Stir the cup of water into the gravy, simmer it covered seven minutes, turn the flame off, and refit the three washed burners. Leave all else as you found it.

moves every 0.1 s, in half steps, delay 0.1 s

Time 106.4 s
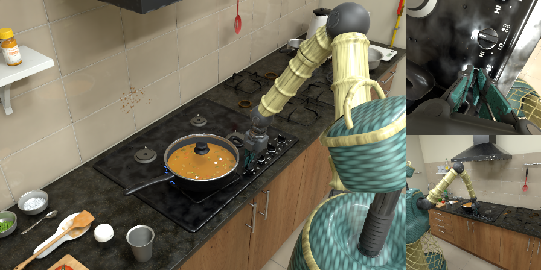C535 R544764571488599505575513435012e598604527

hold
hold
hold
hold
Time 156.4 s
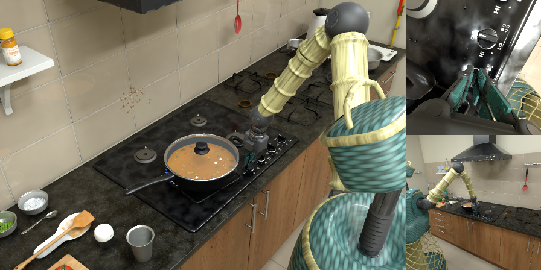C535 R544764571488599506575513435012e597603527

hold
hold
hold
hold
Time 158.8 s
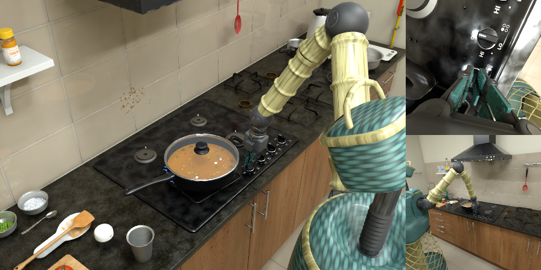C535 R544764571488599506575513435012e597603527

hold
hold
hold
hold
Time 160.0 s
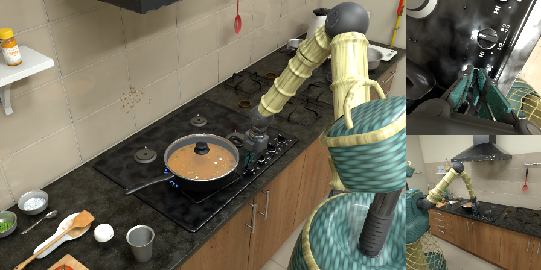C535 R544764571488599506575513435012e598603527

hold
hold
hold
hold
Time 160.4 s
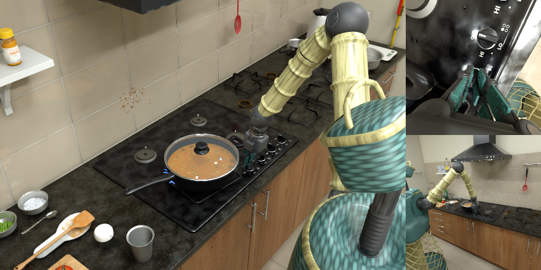C535 R544764571488599506575513435012e597603527

hold
hold
hold
hold
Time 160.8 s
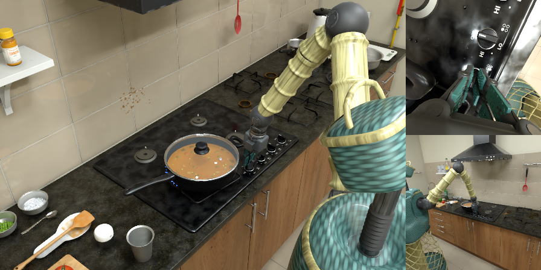C535 R544764571488599506575513435012e598603527

hold
hold
hold
hold
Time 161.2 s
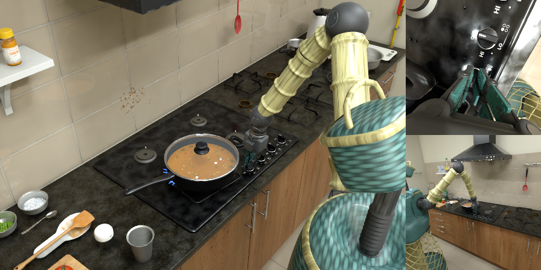C535 R544764571488599506575513435012e598603527

hold
hold
hold
hold
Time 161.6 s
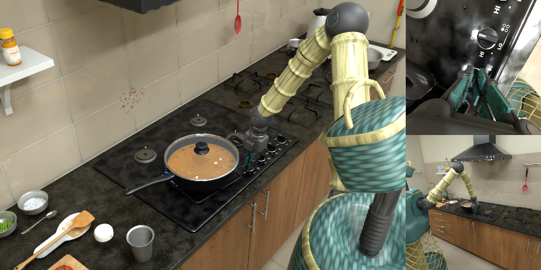C535 R544764571488599506575513435012e597603527

hold
hold
hold
hold
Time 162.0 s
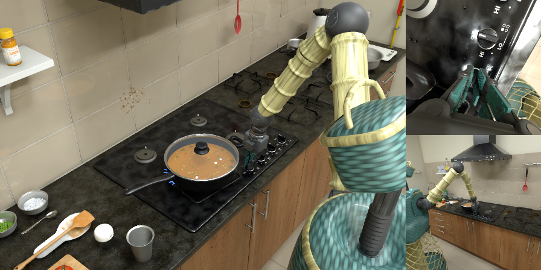C535 R544764571488599506575513435012e598603527

hold
hold
hold
hold
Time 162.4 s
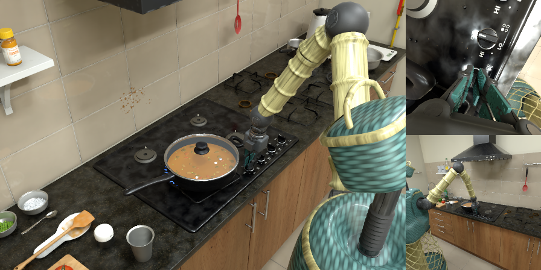C535 R544764571488599506575513435012e597603527

hold
hold
hold
hold
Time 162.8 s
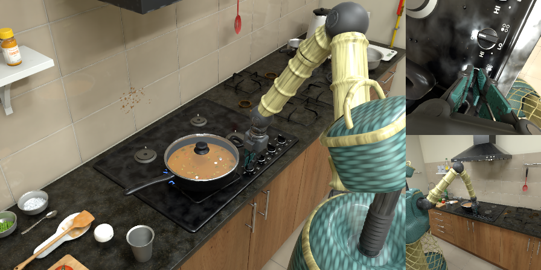C535 R544764571488599506575513435012e597603527

hold
hold
hold
hold
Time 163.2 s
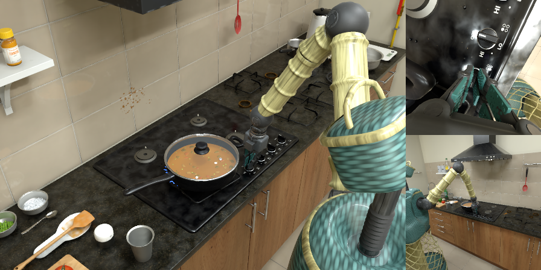C535 R544764571488599506575513435012e598603527

hold
hold
hold
hold
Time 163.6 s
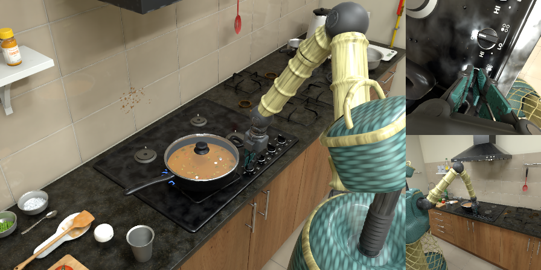C535 R544764571488599506575513435012e597603527

hold
hold
hold
hold
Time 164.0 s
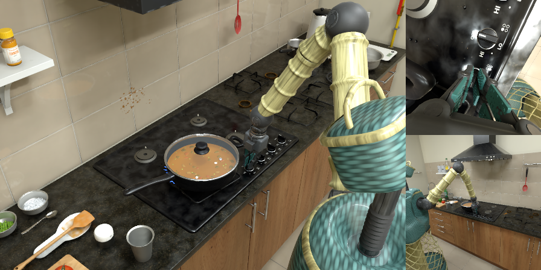C535 R544764571488599506575513435012e597603527

hold
hold
hold
hold
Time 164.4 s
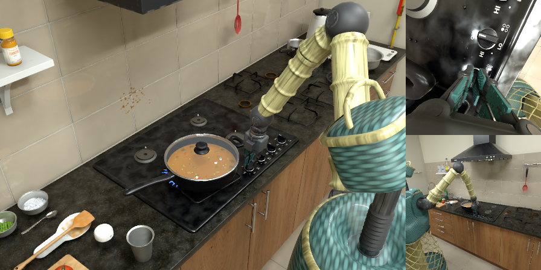C535 R544764571488599506575513435012e598603527

hold
hold
hold
hold
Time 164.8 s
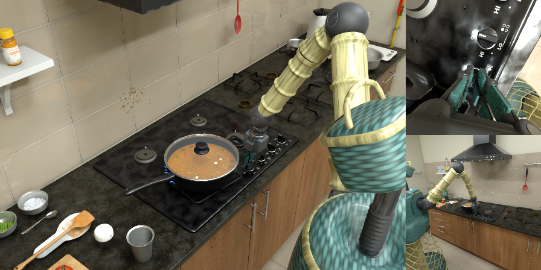C535 R544764571488599506575513435012e597603527

hold
hold
hold
hold
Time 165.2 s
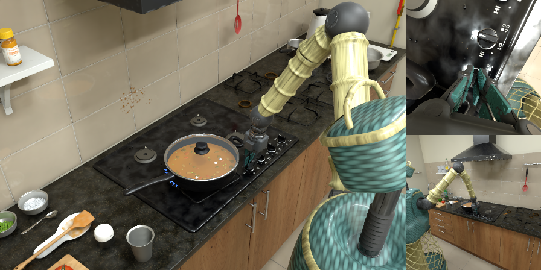C535 R544764571488599506575513435012e597603527

hold
hold
hold
hold
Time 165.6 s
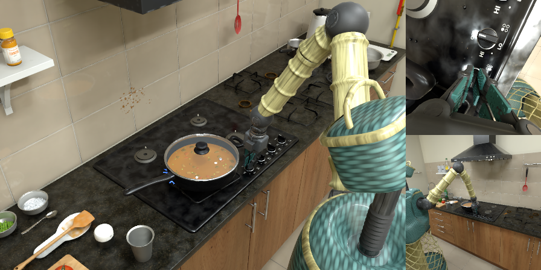C535 R544764571488599506575513435012e598603527

hold
hold
hold
hold
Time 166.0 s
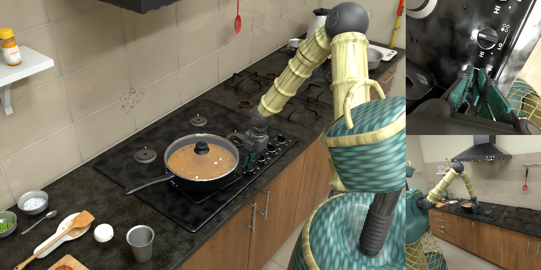C535 R544764571488599506575513435012e598603527

hold
hold
hold
hold
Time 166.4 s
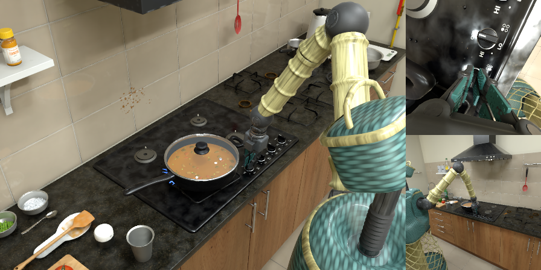C535 R544764571488599506575513435012e597603527

hold
hold
hold
hold
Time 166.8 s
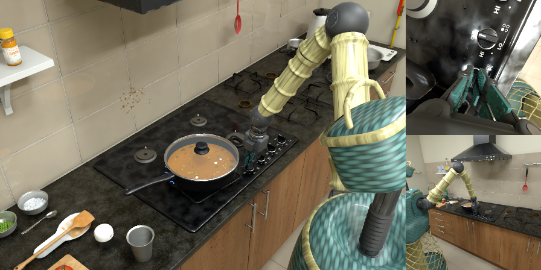C535 R544764571488599506575513435012e598603527

hold
hold
hold
hold
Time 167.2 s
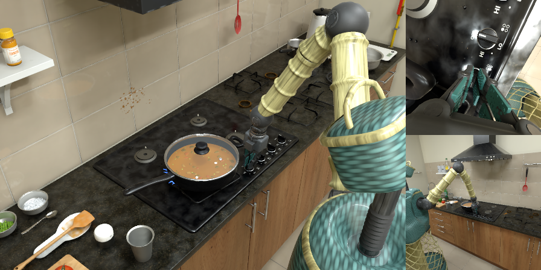C535 R544764571488599506575513435012e598603527

hold
hold
hold
hold
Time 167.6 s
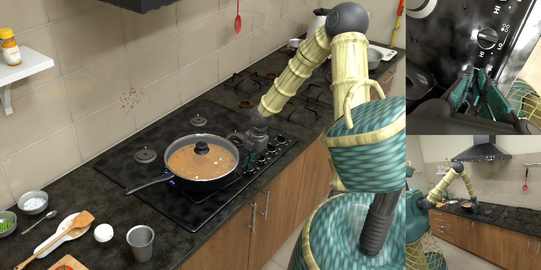C535 R544764571488599506575513435012e597603527

hold
hold
hold
hold
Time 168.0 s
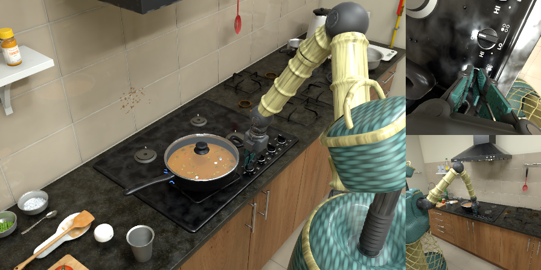C535 R544764571488599506575513435012e598603527

hold
hold
hold
hold
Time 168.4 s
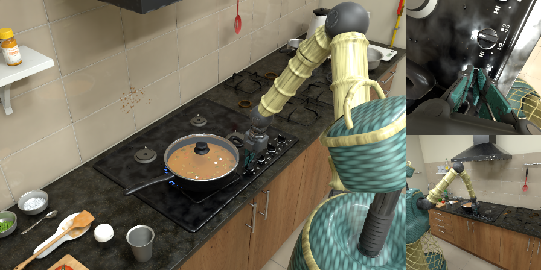C535 R544764571488599506575513435012e598603527

hold
hold
hold
hold
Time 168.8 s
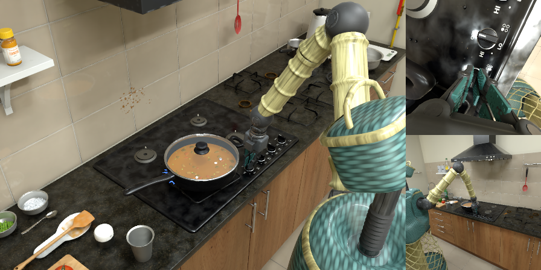C535 R544764571488599506575513435012e597603527

hold
hold
hold
hold
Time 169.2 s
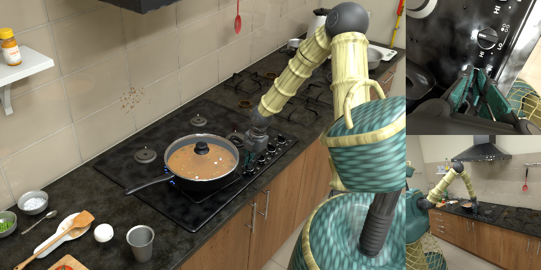C535 R544764571488599506575513435012e598603527

hold
hold
hold
hold
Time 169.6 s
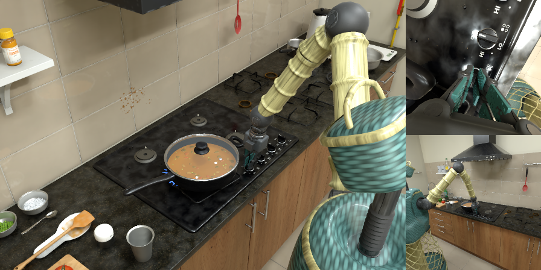C535 R544764571488599506575513435012e598603527

hold
hold
hold
hold
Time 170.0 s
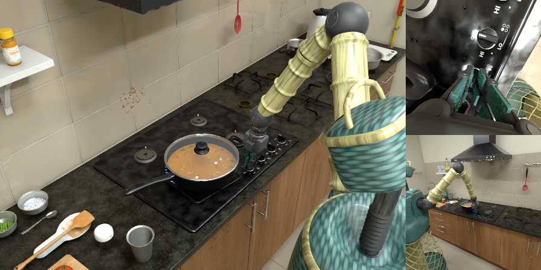C535 R544764571488599506575513435012e597603527

hold
hold
hold
hold
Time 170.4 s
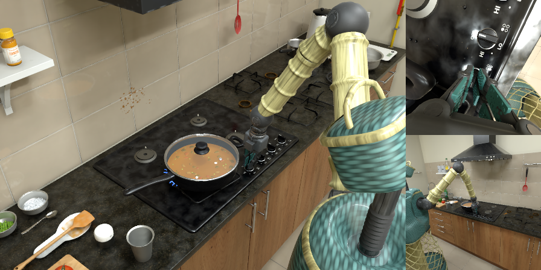C535 R544764571488599506575513435012e598603527

hold
hold
hold
hold
